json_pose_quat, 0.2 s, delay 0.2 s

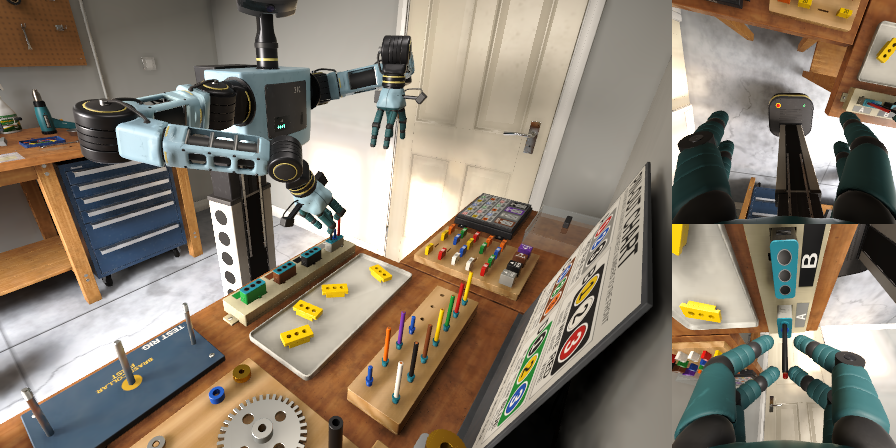R 374 -213 116, 10 57 -81, -98 20 2, 20, tips 19 -18 131, 19 18 131, -19 12 128, -19 -13 127. L 407 69 261, 0 0 -100, 0 -100 0, 112, tips 19 66 131, 19 -66 131, -19 -66 131, -19 66 131. Base. Camera 738 -850 482, -42 78 -46, 88 48 2
{"right": {"position": [0.374, -0.213, 0.116], "rotation": [0.230, -0.600, 0.740, 0.201], "gripper": 0.020, "thumb": [0.019, -0.018, 0.131], "index": [0.019, 0.018, 0.131], "middle": [-0.019, 0.012, 0.128], "ring": [-0.019, -0.013, 0.127]}, "left": {"position": [0.407, 0.069, 0.261], "rotation": [0.001, -1.000, 0.000, 0.001], "gripper": 0.112, "thumb": [0.019, 0.066, 0.131], "index": [0.019, -0.066, 0.131], "middle": [-0.019, -0.066, 0.131], "ring": [-0.019, 0.066, 0.131]}, "base": [0.000, 0.000, 0.000]}

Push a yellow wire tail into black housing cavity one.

{"right": {"position": [0.480, -0.222, 0.147], "rotation": [0.269, -0.409, 0.861, 0.137], "gripper": 0.021, "middle": [-0.019, 0.020, 0.131], "ring": [-0.019, -0.021, 0.132]}, "left": {"position": [0.407, 0.068, 0.262]}}
